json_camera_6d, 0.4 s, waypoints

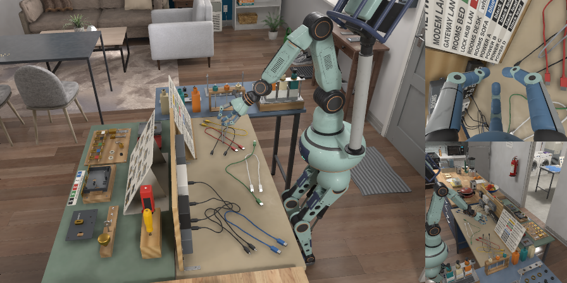R 50 -106 1737, -72 56 42, 70 61 38, 27, tips 0 -21 146, 18 11 147, -19 10 147. Base. Camera 1965, -2 -82 -57
{"arm": {"position": [0.050, -0.106, 1.737], "rotation": [0.046, -0.566, 0.823, 0.696, 0.609, 0.380], "gripper": 0.027, "thumb": [0.000, -0.021, 0.146], "index": [0.018, 0.011, 0.147], "middle": [-0.019, 0.010, 0.147]}, "base": [0.000, 0.000, 0.000]}

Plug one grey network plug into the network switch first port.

{"arm": {"position": [0.053, -0.127, 1.831], "rotation": [0.497, -0.500, 0.709, 0.603, 0.787, 0.131], "gripper": 0.027, "thumb": [0.000, -0.021, 0.146], "index": [0.018, 0.011, 0.147], "middle": [-0.019, 0.010, 0.147]}, "base": [0.000, 0.000, 0.000]}
